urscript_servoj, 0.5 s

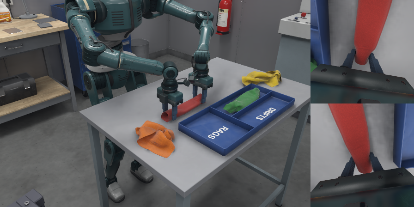R joints 73 21 -94 72 -101 75 -38, 523 -101 16, -1 2 -100, 100 0 -1, 43. L joints 76 22 -98 75 -100 73 -34, 517 101 18, 1 -1 -100, -100 0 -1, 41. Torso joints 466. Base. Camera 1268 -837 665, -65 57 -49, 67 75 -2
servoj([1.2737, 0.3701, -1.6402, 1.2498, -1.7661, 1.3072, -0.6588]) # right
rq_move(155) # right
servoj([1.3210, 0.3807, -1.7187, 1.3016, -1.7441, 1.2692, -0.6021]) # left
rq_move(160) # left
set_torso([0.466])
set_base([0.000, 0.000, 0.0000])

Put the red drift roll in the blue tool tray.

set_base([0.000, 0.000, 0.0004])
